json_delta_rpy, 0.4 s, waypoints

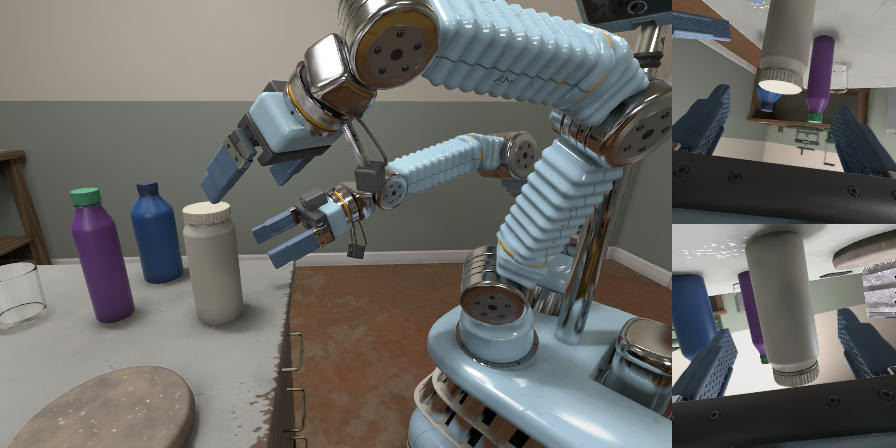R 259 566 103, 20 92 -34, -98 21 0, 94. L 181 622 229, 73 23 -64, -29 96 0, 94. Camera -192 785 312, 74 -58 -34, -62 -79 0

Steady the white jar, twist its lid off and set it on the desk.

{"right": {"position": {"x": 13.5, "y": 60.3, "z": 6.4}, "rotation": {"roll": 16.2, "pitch": -3.5, "yaw": -0.5}}, "left": {"position": {"x": 62.5, "y": 27.7, "z": -32.0}, "rotation": {"roll": -0.1, "pitch": 0.0, "yaw": -16.2}}}
